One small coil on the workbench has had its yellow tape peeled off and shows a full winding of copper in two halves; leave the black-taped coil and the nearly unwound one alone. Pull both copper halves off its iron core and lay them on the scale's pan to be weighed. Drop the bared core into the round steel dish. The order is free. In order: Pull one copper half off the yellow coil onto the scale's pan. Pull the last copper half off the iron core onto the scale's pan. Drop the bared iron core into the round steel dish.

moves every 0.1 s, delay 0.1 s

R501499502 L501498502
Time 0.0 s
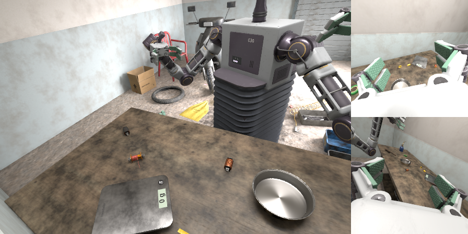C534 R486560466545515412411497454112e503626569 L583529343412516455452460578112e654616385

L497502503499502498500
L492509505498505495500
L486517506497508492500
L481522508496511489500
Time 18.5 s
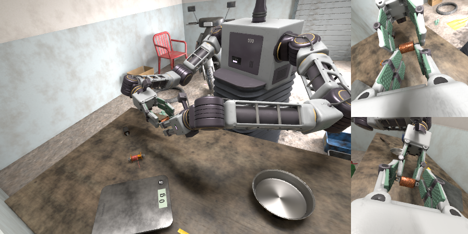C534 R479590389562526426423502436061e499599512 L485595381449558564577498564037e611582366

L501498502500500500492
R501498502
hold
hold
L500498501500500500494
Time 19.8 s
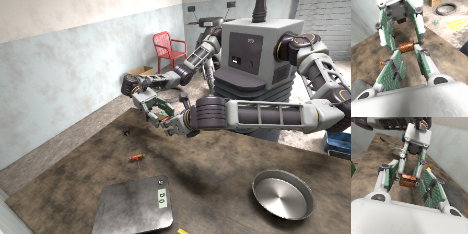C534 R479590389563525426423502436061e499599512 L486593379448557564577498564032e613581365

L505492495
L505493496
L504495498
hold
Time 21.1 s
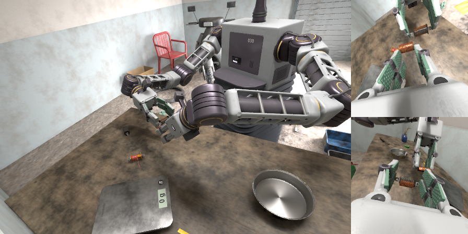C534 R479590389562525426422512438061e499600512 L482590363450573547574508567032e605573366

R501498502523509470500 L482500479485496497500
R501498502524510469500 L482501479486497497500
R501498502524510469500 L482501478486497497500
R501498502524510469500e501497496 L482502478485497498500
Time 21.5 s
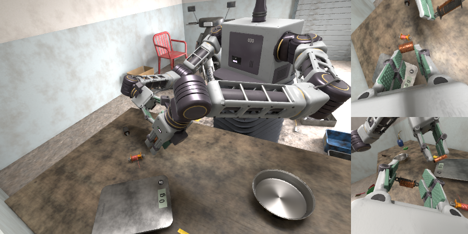C534 R479590389563525426431563464061e499599513 L475591352452583529572518567032e595567369

R500498502524510468500 L482503479485496498500
R501498501524510469500 L482504480486496497500
R501498502524510469500 L483505480486497497500
R501498502524510469500 L483507480485497498500
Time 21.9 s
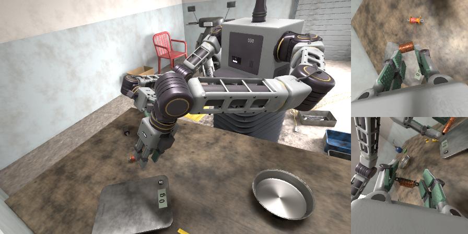C534 R479590389563525426465594502061e499599513 L467594342456589510570527566032e585562374

R501498502524510469500 L484511481485497498500
R501498502525511469500 L486514483485497498500
R501498502525511468500e501498496 L488518485485497497500
R501498502524510468500 L491521490486497498500
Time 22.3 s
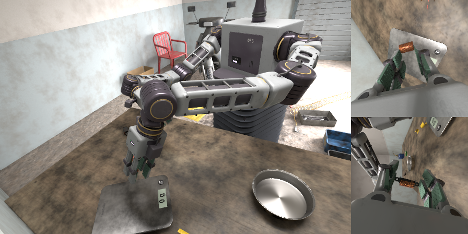C534 R479590389562526426511591540061e498599513 L461600334460591489569537562032e577561379

R501498502524510468500 L495524494488497498500
R501498502524510469500 L498523497491498499500
R501498502524510469500 L500519500495499499500
R501498502524510469500 L501515502
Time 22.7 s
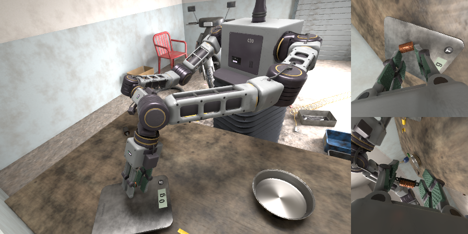C534 R479590389562525426553556564061e498599513 L459610331463590476568543559032e575564380

R501498502524510469500 L502510502499500500500
R501498502524510469500 L502507502
R501498502521509472500e500496495 L501504502500500500511
R501498502512505484500 L501501502
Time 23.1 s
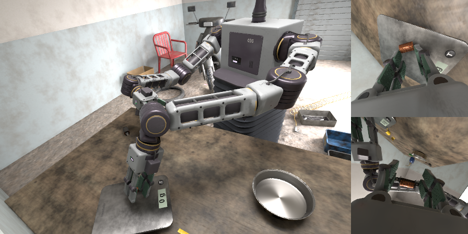C534 R479590389562525426576504565061e497598514 L459614331464590476568544559033e576566380

hold
L502498502
hold
hold
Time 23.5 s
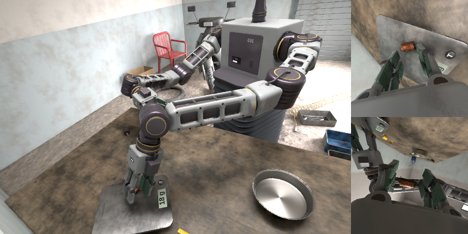C534 R479590389563525426577498564061e497598514 L459615331464590476568543559043e576566380

hold
hold
hold
hold
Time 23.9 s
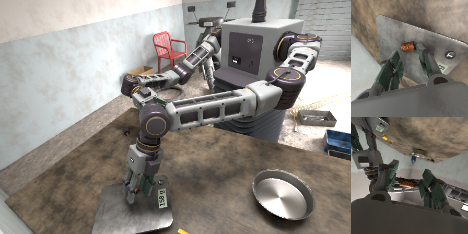C534 R479590389563525426577498564061e497598514 L459615331464590476568543559043e576566380

L502497503
hold
hold
hold
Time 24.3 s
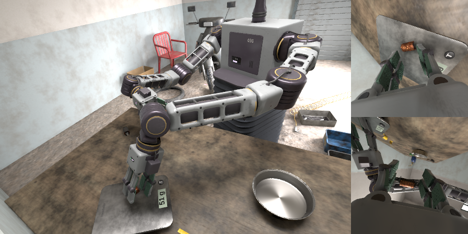C534 R479590389563525426577498564061e497598514 L459614331464590476568543559043e576566380

R500500503503500503500 L501485502
R500502503507500506500 L501471502
R500502503511499509500 L502457503502500500500
R500503503513499511500 L504452506506501498500
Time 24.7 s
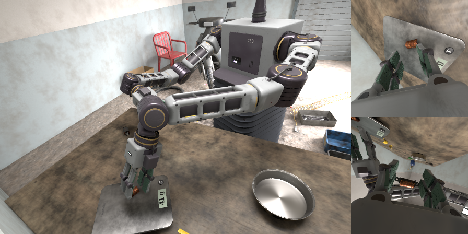C534 R478592389561536429576498565061e496595514 L459605332464590477568543559043e575562380

R499504504514500512500 L509451514510501497500
R499506504514500511500 L514457524512501497500
R499505504513500511500 L521468532512502497500
R500505504513499511500 L526478538513502496494
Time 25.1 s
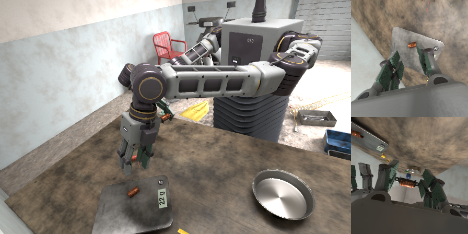C534 R478595390553559439576499565061e493586512 L464587340466594492571531564043e576555380

R499504504514499512500 L528489543513502496500
R499504504514500512500 L528495545514502496500
R499504504514500512500 L529499546514502496500
R498505505513499511500 L529499546514502496500
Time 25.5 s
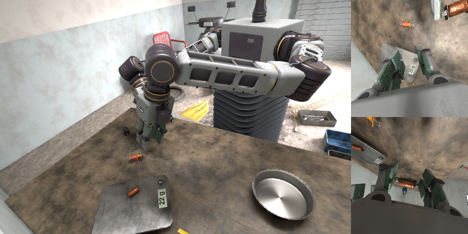C534 R477597391540579453576500565061e494577508 L475584358470595511573515566037e587558373

R499503504511499509500 L529500547513502496500
R500502504509500507500 L527503546512501496500
R500501503505500505500 L520508538508501497500
R500499502502500502500 L511512528504501498500
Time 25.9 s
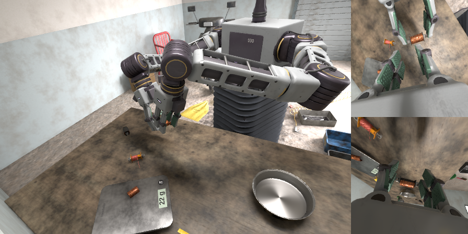C534 R476599392531588464575500566061e496571504 L484586376474593526575502566037e595563369

R500499502 L505510516
R501499502500500500500 L502504508
L501500503
hold
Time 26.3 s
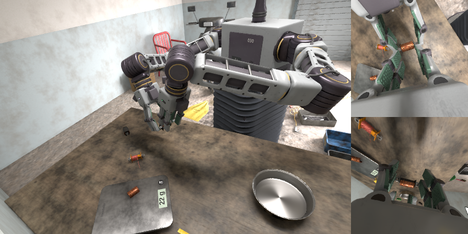C534 R476599392531588465575500566061e496571503 L485589380475593528575501566037e596565368

hold
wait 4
L500499501
hold
hold
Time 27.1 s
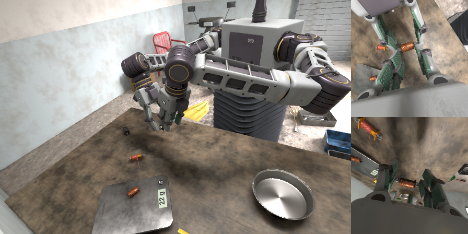C534 R476599392531588465575500566061e496571503 L485589380475593528575500566037e596565368

hold
L501503502500499500500
L501507502
L500509503500499500500
L499508503
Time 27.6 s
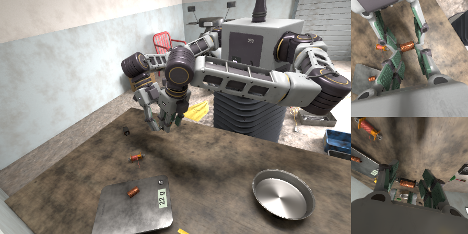C534 R476599392531588465575500566061e496571503 L485591380475593528575500566037e597566368

L499506503
L499502503
hold
L501499502500500500492
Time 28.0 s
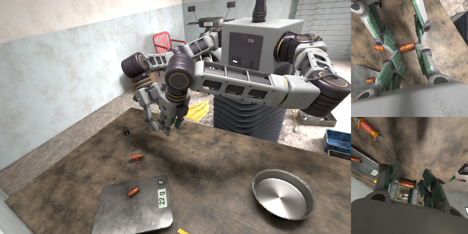C534 R476599392531588465575500566061e496571503 L485594381475593528575500567037e596567368

L501499502
hold
L500499501500499500494
hold
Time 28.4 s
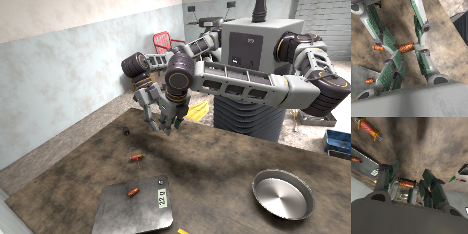C534 R476599392531588465576500566061e496571503 L485594381475593528575500567033e597567368

hold
L500498501500500500490
L501497501
L501494500
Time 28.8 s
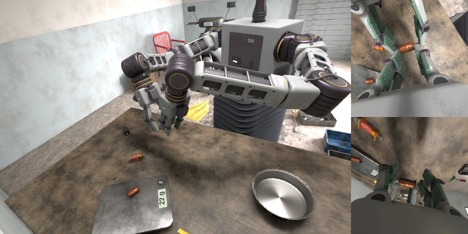C534 R476599392531588465576500566061e496571503 L485594381475593529575499566032e596567368

L502490499
L503487498
L503485497500499501500
L504483497
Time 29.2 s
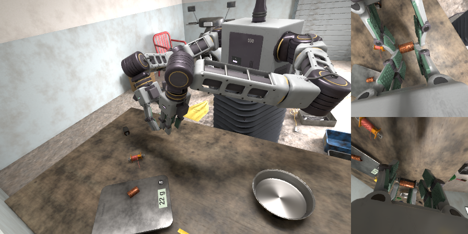C534 R476598391532588464575500566061e496570503 L485592380476593528575499567032e596566368

L504483496
L503484497
hold
hold
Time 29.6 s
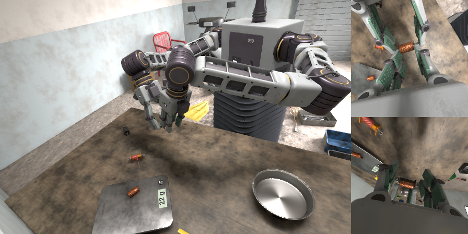C534 R477596391532587463575500566061e496570503 L486590380476593528574499567032e596565368

hold
L503488499
L504488500
L505488500
R496508506
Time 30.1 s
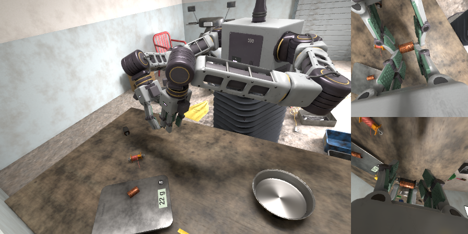C534 R477597391532587463575500566061e496570503 L486590380476593527574500567032e597566368

L500488497
L498487495
L498487494
L499487494
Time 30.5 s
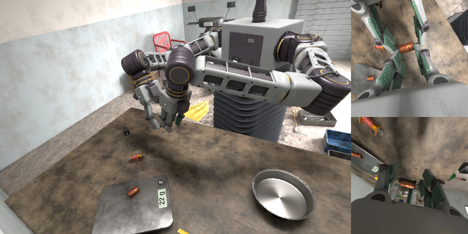C534 R477596391532587463575500566061e496570503 L486590380477593528575499566032e596565368

L502486496
L505488498
hold
hold
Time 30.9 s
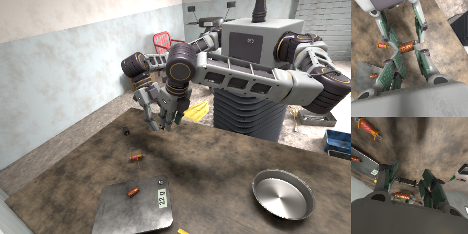C534 R476599392531588465575500566061e496571503 L486587379474592528574500567032e597564368

hold
L498493491497500500500
L495488478495500501500
L489489464492499502500
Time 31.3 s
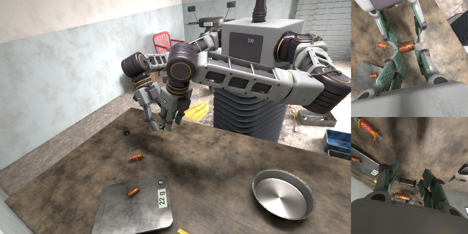C534 R476599392531588465575500566061e496571503 L486585376475593526574502567032e596563368

L483495455489499503500
L479498451488498504500
L478499450487498504500
L479500449486498504500
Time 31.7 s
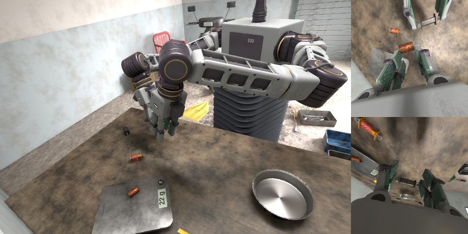C534 R476599392531588465575500566061e496571503 L479584356471595512573513567032e589558372

L479502450486498504500
L480508451487498504500
L481517455487499504500
L484530463486499504500
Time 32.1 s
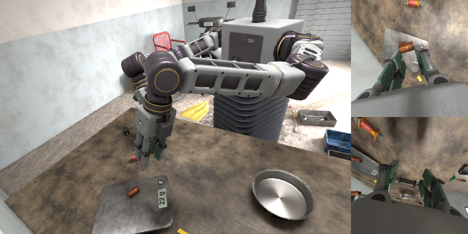C534 R476599392531588465575500566061e496571503 L471587334467594495571528565032e579556378

L489540473487498504500
L495543485489498503500
L499540494491499503500
L500533501
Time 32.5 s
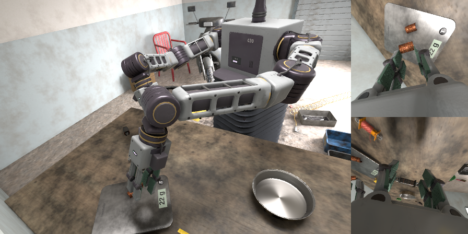C534 R476599392531588465575500566061e496571503 L467604323465591478568541561032e580563377

L501523502498500501500
L501514503
L501510503500500500514
hold
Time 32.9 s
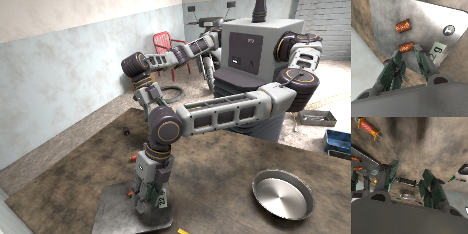C534 R476599392531588465575500566061e496571503 L467614323464590475568544559033e582567376

hold
L502499502
hold
hold
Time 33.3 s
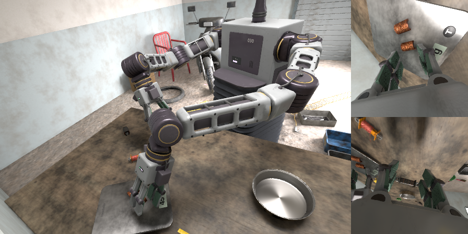C534 R476599392531588465575500566061e496571503 L467615323463590476568544559046e582567376

L501486502
L501472502
L502456505503500500500
L506451511506501499500
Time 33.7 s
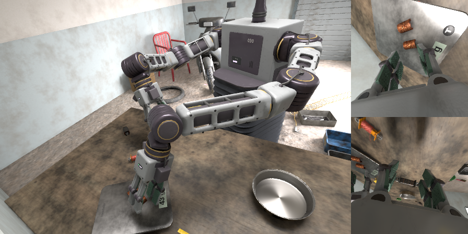C534 R476599392531588465575500566061e496571503 L467608323464590476568543560046e581563376

L511453521510501498500
L515462531514501497500
L519474541516501496500
L522485547516502496500
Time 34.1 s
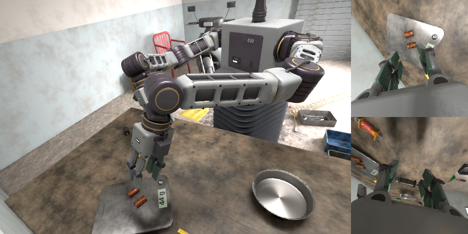C534 R476599392531588465575500566061e496571503 L471590333465593492569531565046e584557375

L524492549516502497500
L524495549517502497500
L524496549517502496500
L524497550516502496500
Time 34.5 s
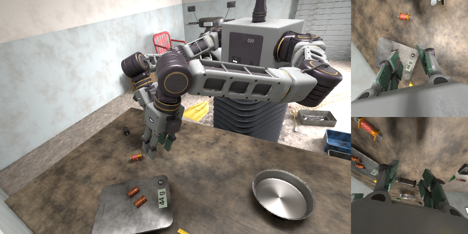C534 R476599392531588465575500566061e496571503 L480587353469594515572513568046e593561370

L522499550514501497500
L520501547511501497500e513510495
Re504499493 L513507537e508507498
L505514527
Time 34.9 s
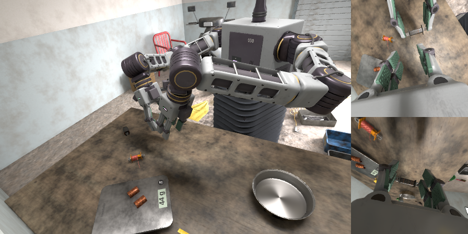C534 R476599392531588465575500566061e496570503 L487587373472591531573499568046e600565367

L500519518
L497514511501500500500
L497511506
L498508505
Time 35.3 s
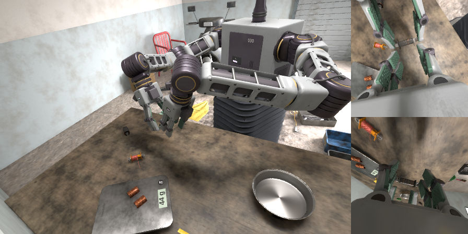C534 R476599392531588465575500566061e497571503 L487595379473591532573498568046e600568367

hold
hold
hold
L501499501500500500488
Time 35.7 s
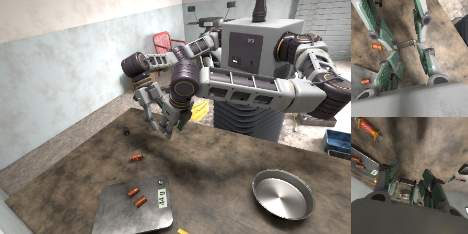C534 R476599392531588465575500566061e497571503 L486596380473591532573498568046e600569367

hold
hold
L500498502500500500494
hold
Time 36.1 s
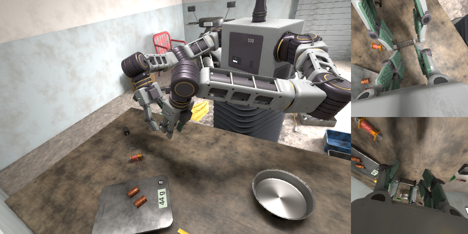C534 R476599392531588465576500566061e497571503 L486596380473591533573498568037e600569367

hold
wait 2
R502499502500500500512
hold
hold
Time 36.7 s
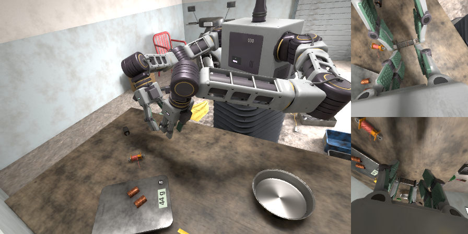C534 R476599392531588465576499566070e497571503 L486596380473591533574498568037e600569367

R500498502 L501498501
R499494504499500500513 L505494498
R497486507 L511486492
R494477511500500500518 L521483484499500500500
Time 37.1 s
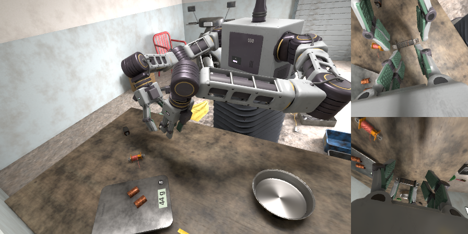C534 R475598392531588464575500566086e496571504 L487595379473591532573498568037e601568367

R492470514 L532487475497500500500
R492469514500500500519 L540493470494500499500
R493473512 L543497468492500498500
R495482509 L543499469492500497500
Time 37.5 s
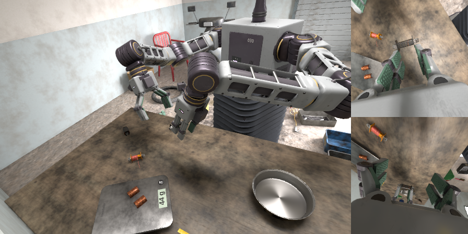C534 R472587396531588465575500566111e494565505 L502591368473593527573502568037e615567363

R498492506 L542500469491499497500
L541501469491499498500
L542501469491500498500
L543500469491500497500
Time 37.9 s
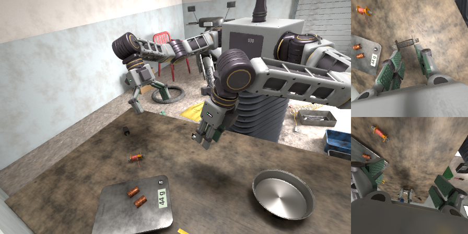C534 R470584398531588465575499566112e494564506 L520592355476596514573508568037e631565362

L543499469491500497500
L542499469491500498500
L542500469492500498500
L543500469492499497500
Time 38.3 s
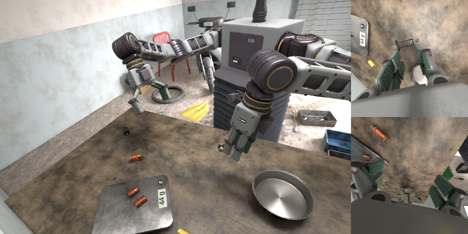C534 R471584398531588465575500566112e494564506 L538593342479598502573514567037e647564363

L542501469491499497500
L540507471491500498500
L536517474492500498500
L528526481495500499500
